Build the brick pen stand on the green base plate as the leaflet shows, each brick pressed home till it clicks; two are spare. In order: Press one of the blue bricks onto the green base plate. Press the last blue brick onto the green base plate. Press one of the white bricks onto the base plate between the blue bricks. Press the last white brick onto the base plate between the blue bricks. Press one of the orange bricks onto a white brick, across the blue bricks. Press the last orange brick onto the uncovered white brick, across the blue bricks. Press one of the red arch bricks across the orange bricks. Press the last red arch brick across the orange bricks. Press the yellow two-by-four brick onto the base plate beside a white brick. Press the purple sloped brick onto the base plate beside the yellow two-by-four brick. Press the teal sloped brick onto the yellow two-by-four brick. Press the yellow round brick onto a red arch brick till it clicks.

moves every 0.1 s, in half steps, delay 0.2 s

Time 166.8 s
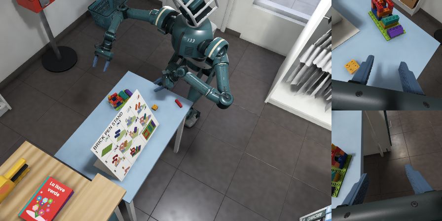C557 R408835540468570436411500545072e440805648 L501835505427569496494500600051e602810467

hold
hold
hold
hold
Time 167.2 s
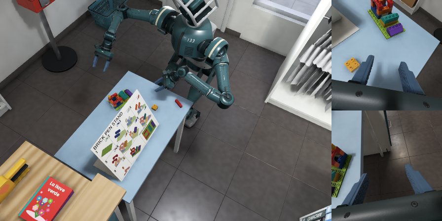C557 R408835540468570436411500545072e440805648 L501835505428569496494500600051e603810467

hold
hold
hold
hold
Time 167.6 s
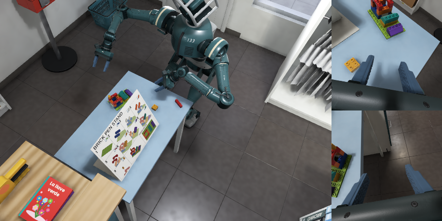C557 R408835540468570436411500545072e440805648 L501835505428569496494500600051e602810467

done
